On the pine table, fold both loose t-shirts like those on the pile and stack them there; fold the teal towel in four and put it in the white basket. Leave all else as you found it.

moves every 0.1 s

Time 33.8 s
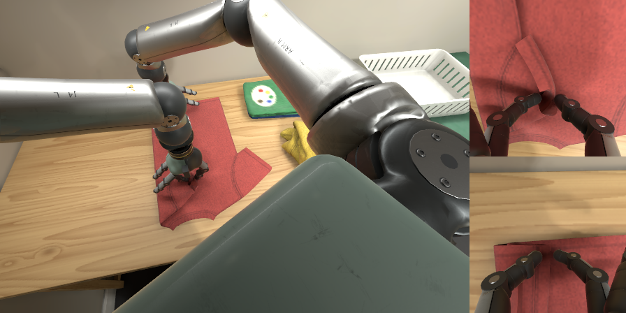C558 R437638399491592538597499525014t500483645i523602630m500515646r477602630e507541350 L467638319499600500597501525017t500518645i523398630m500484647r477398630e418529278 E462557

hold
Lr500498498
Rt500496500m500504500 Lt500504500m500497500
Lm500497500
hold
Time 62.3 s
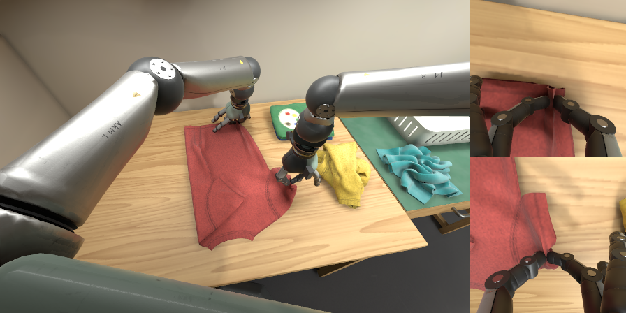C552 R542632330499600499598501522000t500489643i523586642m500505643r477578645e600529297 L501645409493594534597499522001t500514642i523412640m500495641r477408638e463551329 E510552

L495503498i500507504r500507504
L495504498t500498501i500507504m500497502r500507504
L495504498t500497500i500506503m500501500
L495504498m500501500r500507504
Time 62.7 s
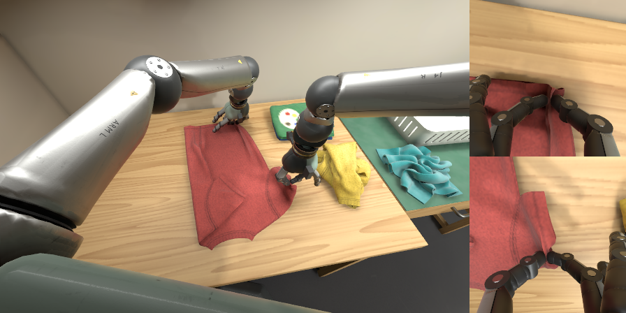C552 R542632330499600499598501522000t500489643i523586642m500505643r477578645e600529297 L500644409492594534597500523002t500512643i523419644m500493643r477411639e462550330 E510552

L495504498t500495499i500501500m500505499
L494504498t500489496i500498499m500513494r500506503
L494504498t500483492i500498499m500523487r500506503
L495504498t500478489i500500501m500529482r500507504
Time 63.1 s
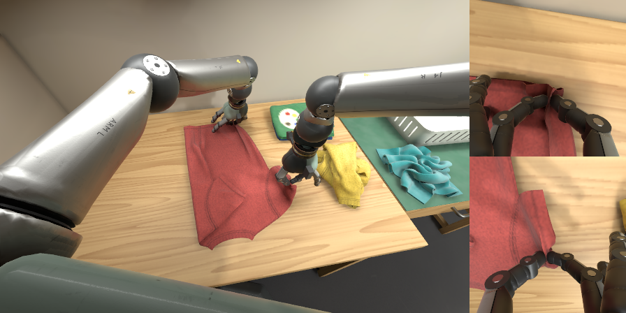C552 R542632330499600499598501522000t500489643i523586642m500505643r477578645e600529297 L499644408492594533597501522000t500511643i523419644m500494643r477414641e461550330 E510552

L495504498t500476486i500502501m500532478
L495503498500500500500t500475486i500503501m500533478r500506503
Li500501500m500533477r500507504
L498503499500500500500i500501500
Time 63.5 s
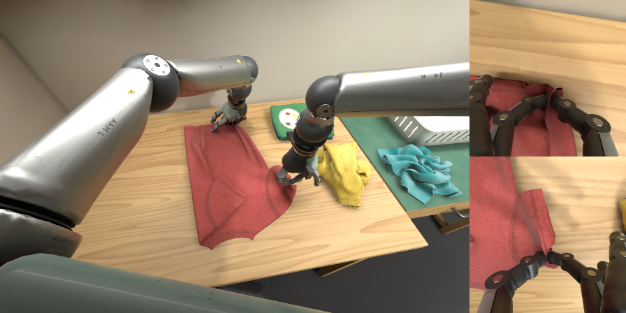C552 R542632330499600499598501522000t500489643i523586642m500505643r477578645e600529297 L498644408490594533597502523000t500511643i523421645m500494643r477416642e461549330 E510552

L498504499500499501500r500507503
L498503499500499501500r500505503
L498503499500499501500i500501500r500505502
L499504499500499502500
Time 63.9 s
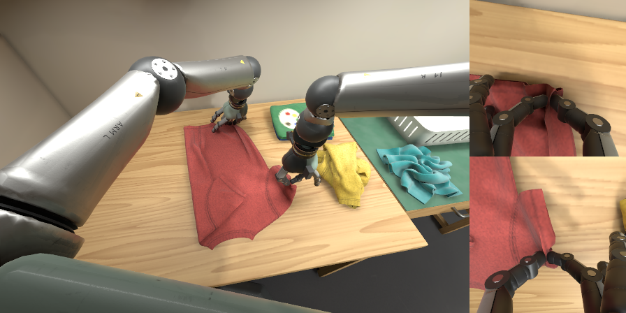C552 R542632330499600499598501522000t500489643i523586642m500505643r477578645e600529297 L498644408487594532597505524000t500511643i523422645m500494643r477419644e464550329 E510552

hold
hold
Lr500502501
hold
L497501498
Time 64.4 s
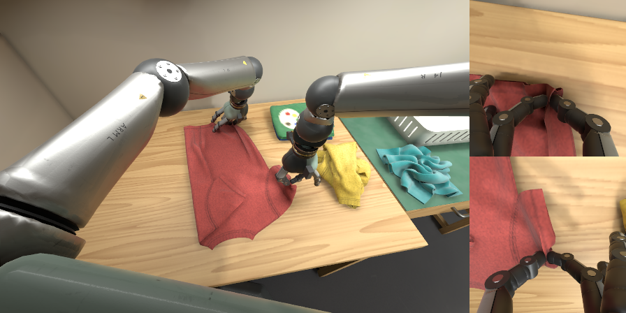C552 R542632330499600499598501522000t500489643i523586642m500505643r477578645e600529297 L498644408486594533597506524000t500511643i523423645m500494643r477420644e466551329 E510552

L497498498499500500500
L496495498
L497491498m500533478
L497489498t500481490i500501501m500526485r500503501
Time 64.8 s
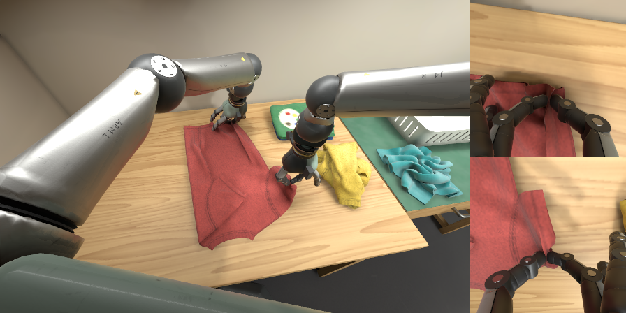C553 R542632330499600499598501522000t500489643i523586642m500505643r477578645e600529297 L497642407486594532597506524000t500511643i523423645m500494643r477422645e464549329 E510552

L496489498t500486494i500504502m500518491r500505502
L496491498t500490496i500503501m500514494r500503501
L497492498t500489496i500501500r500500501
L498494498i500498499r500498500
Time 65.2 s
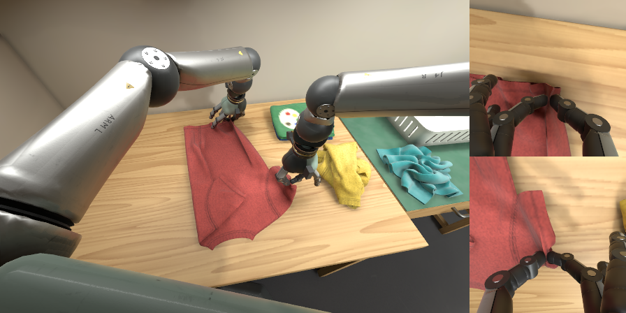C553 R542632330499600499598501522000t500489643i523586642m500505643r477578645e600529297 L496638407486594532597506524000t500511644i523425646m500493644r477424646e462546329 E510552

L498497498500500501500r500498499
Lt500488495m500515493
hold
Li500499500
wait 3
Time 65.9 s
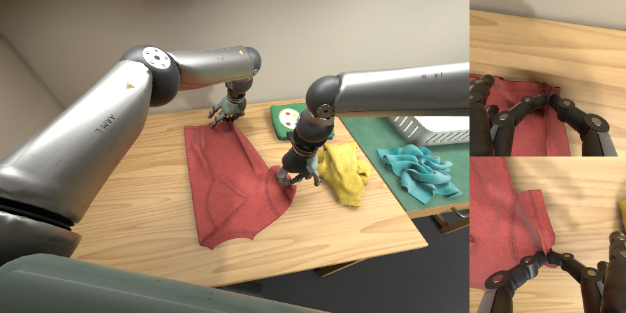C552 R542632330499600499598501522000t500489643i523586642m500505643r477578645e600529297 L495638407486594532597507524000t500511644i523423645m500493644r477423645e462546329 E510552

R496494498 L499498498
R491489497 L498496498
R489486497 L498495498
R488486498 L498495497500500499500
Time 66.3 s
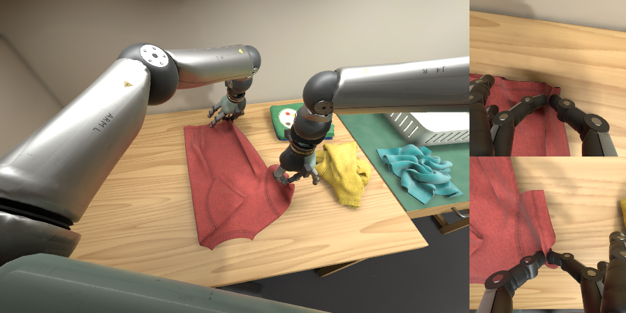C553 R540630329499600499598501522000t500489643i523586642m500505643r477578645e598527297 L495637407486594532597507524000t500511644i523423645m500493644r477423645e462545329 E510552

R488486498 L498496497
R489487497 L497496498
R488487497501500500500 L498496498500501500500
R487488496 L498495497
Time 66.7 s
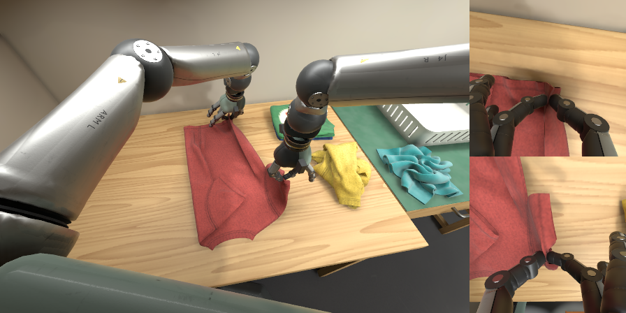C553 R535624328499600499598501521000t500489643i523586642m500505643r477578645e595524297 L495636407486594532597506524000t500511644i523423645m500493644r477423645e460543330 E510552

R485490496 L497496497
R483491496 L497497498m500516492
R482492495 L497497498
R481492495 L497497498
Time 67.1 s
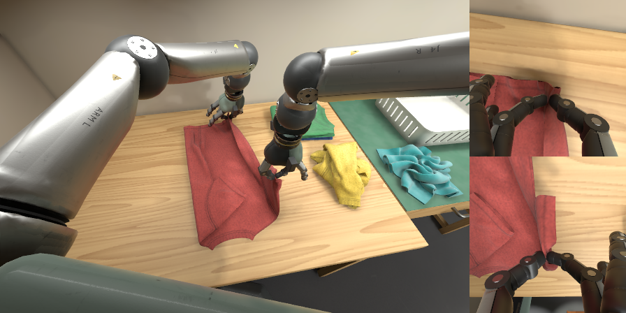C552 R527619327499600500598501522000t500489643i523586642m500505643r477578645e591522299 L494635406487594532597506523000t500511644i523423645m500493644r477423645e458542330 E510552

R479493494 L496497498
R478494494e480490504 L496498498
R477496494e477485502 L496498498
R477497494e478491503 L495498497
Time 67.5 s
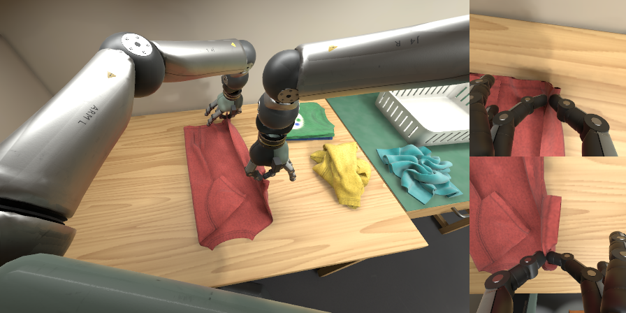C552 R518617325499600500598501522000t500489643i523586642m500505643r477578645e582517301 L492634406487594532597506523000t500511644i523423645m500493644r477423645e456541330 E510552

R478499493 L495499497
R478502494 L495499498
R478505494 L496500498
R478507494 L495500498
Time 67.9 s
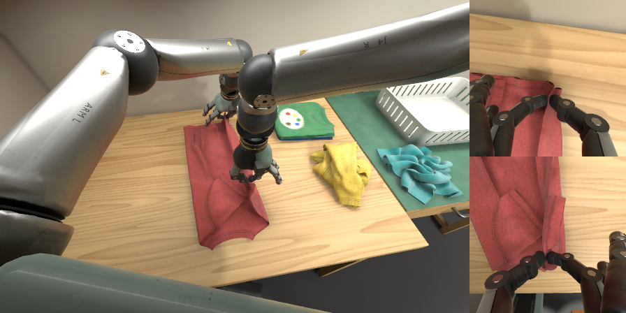C552 R509617323499600500598501522000t500489643i523586642m500505643r477578645e574518303 L491634406487594532597506523000t500511644i523423645m500493644r477423645e454541331 E510552

R479507494 L494500498
R480508494 L494500497
R481509494 L496500497
R484510495 L496500498
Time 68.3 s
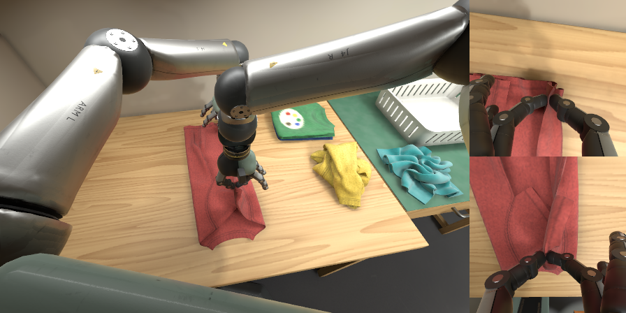C552 R499622320499600500598501522000t500489643i523586642m500505643r477578645e565521306 L488635405487594532597506523000t500511644i523423645m500493644r477423645e451540331 E510552

R486511496 L496501498
R486513496 L496501497
R487513496 L496502497
R488514496 L496502498
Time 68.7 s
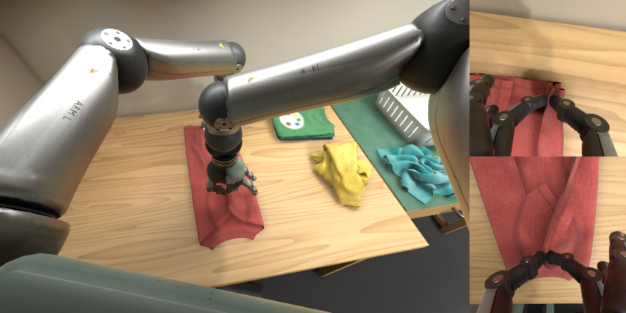C552 R492627319499600500598501522000t500489643i523586642m500505643r477578645e559525307 L486635405487594532597506523000t500511644i523423645m500493644r477423645e449540331 E510552

R490514496 L496502498
R491513496 L496502498
R491512496 L496503498
R492512496 L496504498
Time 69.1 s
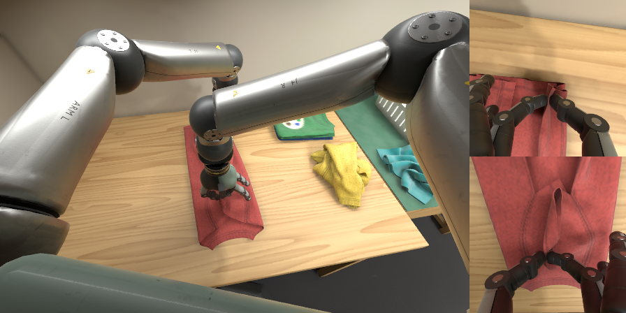C552 R488633318499600499598501522000t500489643i523586642m500505643r477578645e554529308 L485637404487594532597506523000t500511644i523423645m500493644r477423645e448541331 E510552

R493512496 L496504499
R494512497e493512502 L497504499
R496507497e497511502
L500500499
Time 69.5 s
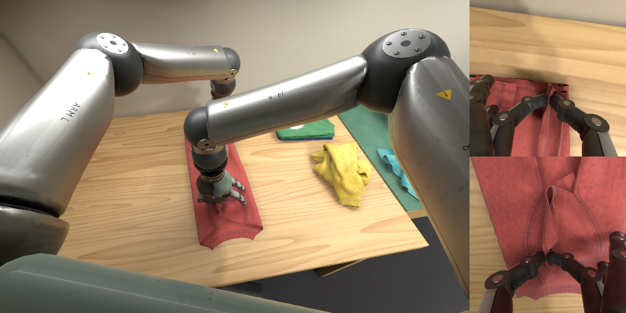C553 R485639317499600500598501522000t500489643i523586642m500505643r477578645e551533309 L483639404487594532597506523000t500511644i523423645m500493644r477423645e447542331 E510552

R501499499
hold
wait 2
R501499499 L501499499
L502499499
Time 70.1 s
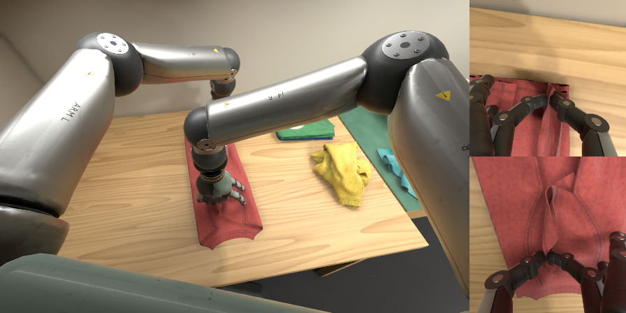C552 R485638317499600500598501522000t500489643i523586642m500505643r477578645e551534309 L483639405487594532597506523000t500511644i523423645m500493644r477423645e447542331 E510552

hold
hold
hold
L504499499
L507499500501499500500
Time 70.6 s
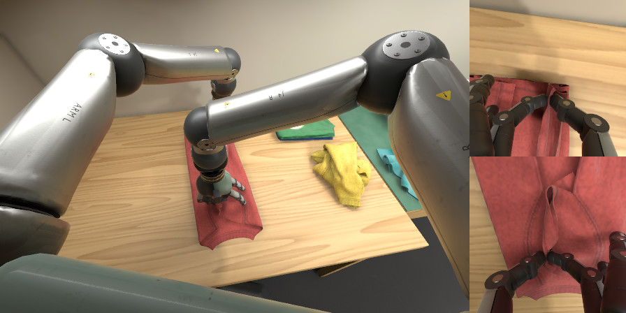C552 R485638317499600500598501522000t500489643i523586642m500505643r477578645e551534309 L484639405487594532597506523000t500511644i523423645m500493644r477423645e448542331 E510552

L508500500
Rt500511496m500486494 L508500500r500499500
Rt500509496m500488495 L505500500t500492496i500493497m500511495r500493497
Rm500489495 Lt500499499i500486492m500501499r500483491
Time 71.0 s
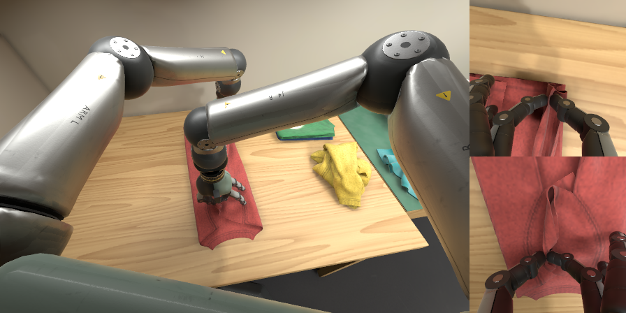C552 R485638317499600500598501522000t500489644i523586642m500506644r477578645e551534309 L487640405486594532597506524000t500511644i523421645m500493644r477421645e451543331 E510552

Rt500505498i500504497m500494497r500506497 Lt500505501i500482489m500493502r500481489
Rt500499500i500508495m500502501r500514492 Lt500506501i500484490m500492502r500483488
Rt500495501i500514489m500508502r500523485 Lt500506501i500486490m500492502
Rt500495501i500513490m500509503 Lt500503501m500496501
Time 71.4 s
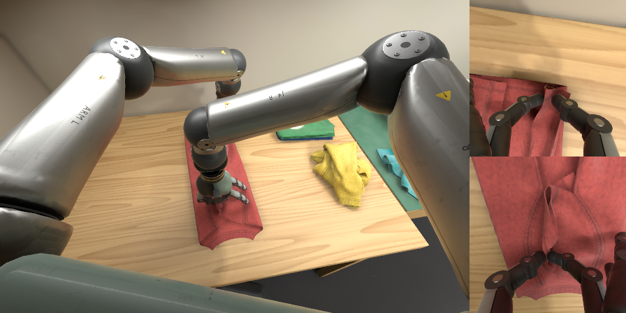C552 R485638317499600500598501522002t500488644i523593637m500508645r477590639e551534309 L487640405486594532597506524011t500515645i523401633m500486646r477403634e451543331 E510552

Rt500495501m500508502r500513490 Lr500497498
Ri500505496 Lt500502500m500498500r500498498
R501499499t500496500m500505500 Lt500503500m500497500r500496497
Rm500503500 Lr500496496
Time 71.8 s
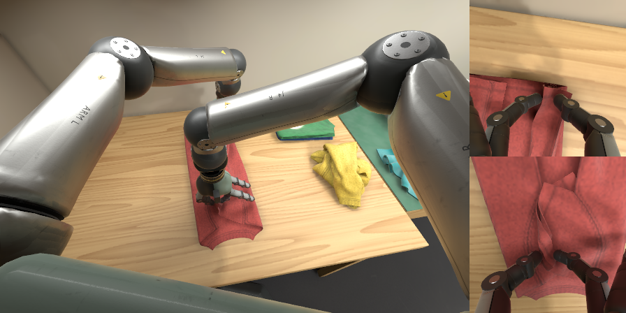C552 R485638317499600500598501522015t500483645i523602629m500516647r477602629e551534309 L487640405486594532597506524016t500517645i523398629m500484646r477401633e451543331 E510552

Rt500497500
Rm500501500 Lt500502500
Rt500496500m500504500 Lt500504500m500496500
hold
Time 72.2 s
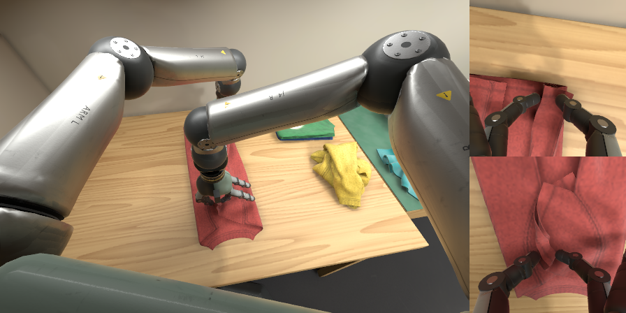C552 R485638317499600500598501522021t500480645i523603629m500518647r477603629e551534309 L487640405486594532597506524021t500520645i523398629m500482647r477398629e451543331 E510552

Lm500497500
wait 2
Rt500498500m500502500 Lt500502500m500499500
Rt500496500m500503500 Lt500504500m500497500
Rm500503500
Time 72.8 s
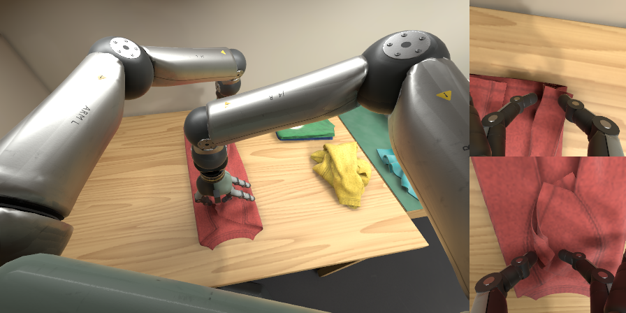C552 R485638317499600500598501522029t500476645i523603629m500523647r477603629e551534309 L487640405486594532597506524028t500524645i523398629m500478647r477398629e451543331 E510552

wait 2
Lm500499500
Rt500498500m500502500 Lt500501500m500499500
Rt500497500m500504500 Lt500503500m500496500
Rt500497500m500503500
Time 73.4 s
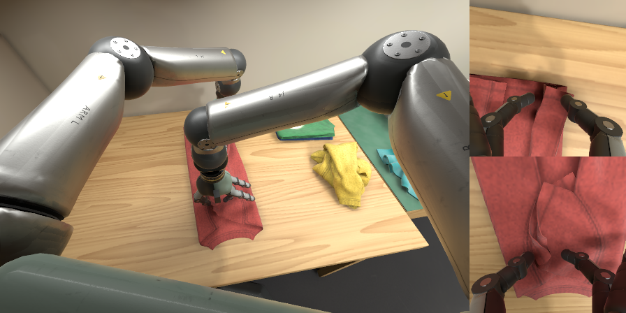C552 R485638317499600500598501522036t500473645i523603629m500526647r477603629e551534309 L487640405486594532597506524035t500527645i523398629m500475647r477398629e451543331 E510552

Lt500503500
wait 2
R501500499
R501501499 L502500499
R500503498 L502502499
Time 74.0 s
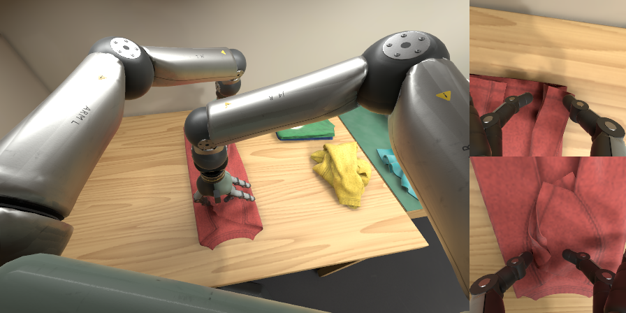C552 R485639317499600500598501522039t500471645i523603629m500528647r477603629e551534309 L487640405486594532597506524040t500530645i523398629m500472647r477398629e451544331 E510552

R495503497 L496502497
R489502496 L489500496
R484500496 L485499495
R481499495 L484499494
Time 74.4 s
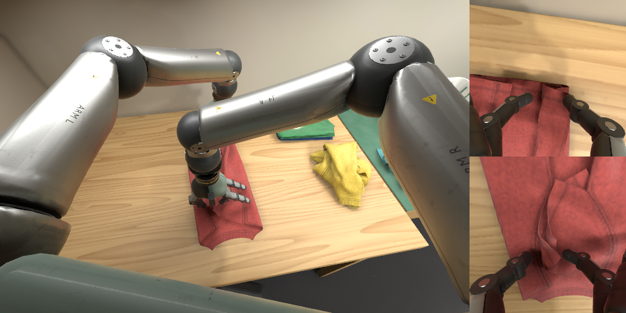C553 R482640316499600500598501522039t500471645i523603629m500528647r477603629e547535309 L484641405486594532597506524040t500530645i523398629m500472647r477398629e447543331 E510552

R481499494 L482499495
R481500494 L482499495
R481500495 L482499494
R481499494 L483499494
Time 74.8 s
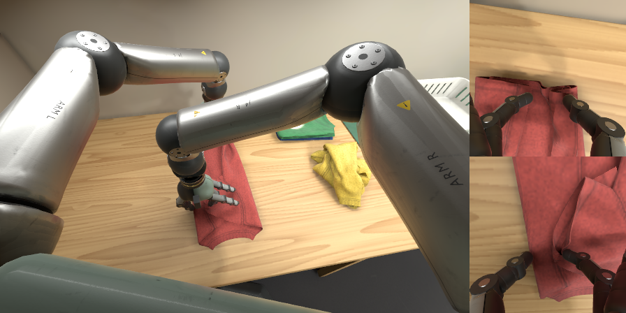C552 R472640314500600499598501522039t500471645i523603629m500528647r477603629e539536308 L476641403487594532597506524040t500530645i523398629m500472647r477398629e438541331 E510552

R482499494 L484499495
R485498495 L485497495
R490490497 L488491496
R494481498 L491483497
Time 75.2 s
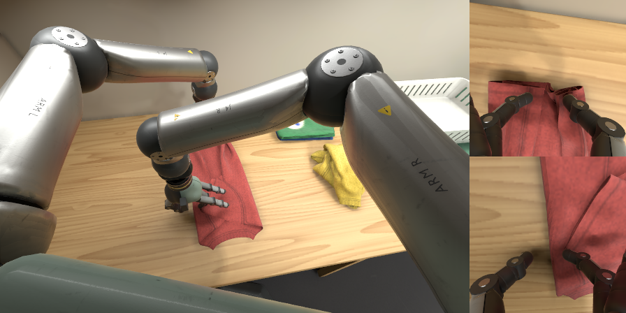C553 R466638312499600499598501522039t500471645i523603629m500528647r477603629e533536306 L469639401487594532597505524040t500530645i523398629m500472647r477398629e432539331 E510552

R498474498 L496475497
R500470498 L500469498
R502467499 L501467499
R501468499 L501467499
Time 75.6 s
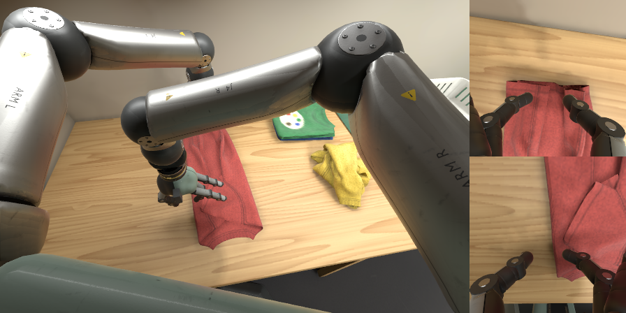C552 R465628312499600500598501522039t500471645i523603629m500528647r477603629e534529305 L468629401487594532597506524040t500530645i523398629m500472647r477398629e429532329 E510552

R501480499 L500479498
R501493499
hold
hold
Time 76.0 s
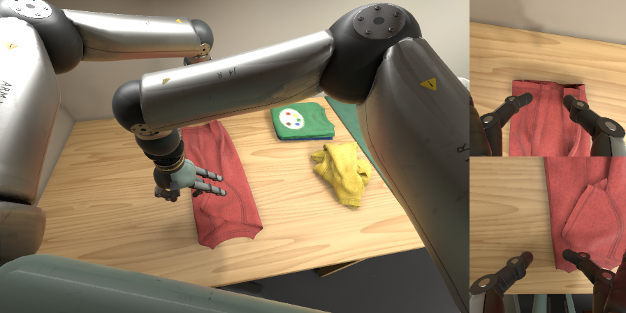C552 R465621312499600500598501522039t500471645i523603629m500528647r477603629e535526305 L468622401487594532597506524040t500530645i523398629m500472647r477398629e428530329 E510552

L501499499
hold
hold
R500500498
hold
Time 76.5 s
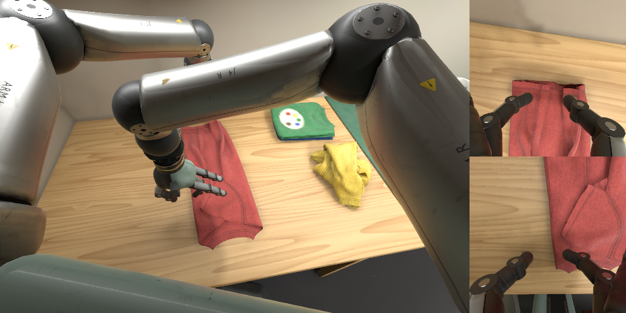C552 R465621312499600500598501522039t500471645i523603629m500528647r477603629e535526305 L468622401486594532597506524040t500530645i523398629m500472647r477398629e428530329 E510552

hold
hold
R510498499e508493500 L506500496499500500500
R520497499e516486500 L510501493498501499500
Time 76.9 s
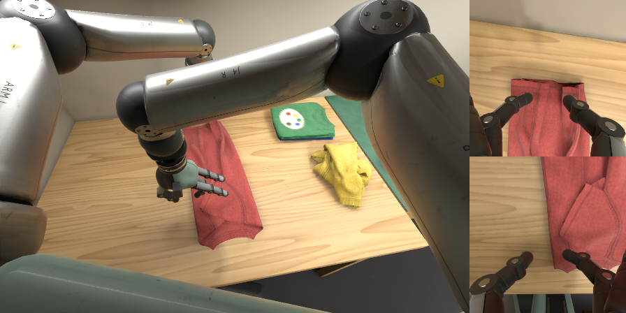C552 R466621312499600500598501522039t500471645i523603629m500528647r477603629e536525304 L469622400487594531597506524040t500530645i523398629m500472647r477398629e429530329 E510552

R525497500e521489502 L512501491498501499500
R526497500 L513501490498500498500
R528497500 L514502490498500498500
R529496500 L514502490498500498500
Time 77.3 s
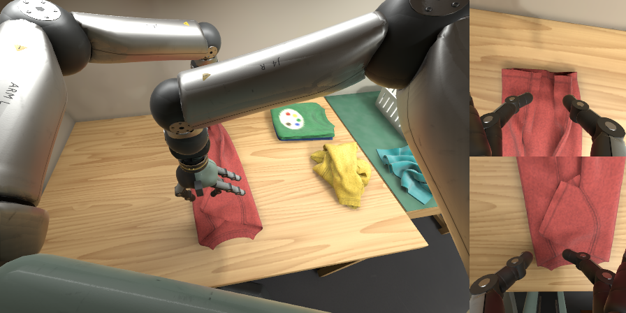C552 R479620313499600500598501522039t500471645i523603629m500528647r477603629e547521305 L474624396489595528597504523040t500530645i523398629m500472647r477398629e430531329 E510552

R531496500 L515502489497501498500
R532496500 L516503488497501498500
R531497500501500500500 L516503489497500498500
R530497500 L515502489497500498500
